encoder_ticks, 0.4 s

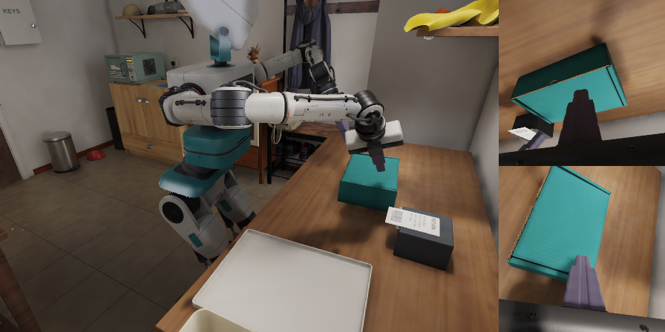R joints 104 34 -107 74 127 -54 109, 620 -87 137, 23 57 -79, 94 7 33, 0. L joints 116 43 -109 119 78 -58 62, 509 97 143, 50 -25 -83, 36 93 -6, 0. Torso joints 278. Base. Camera 582 -931 519, -37 82 -44, 92 40 -2
3234,2435,832,2886,3489,1438,3287,0,3364,2535,810,3405,2934,1383,2753,0,278,0,0,2048

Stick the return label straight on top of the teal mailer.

3458,2490,572,3205,3074,1662,3768,15,3313,2407,847,2974,3282,1191,2415,0,278,0,0,2048
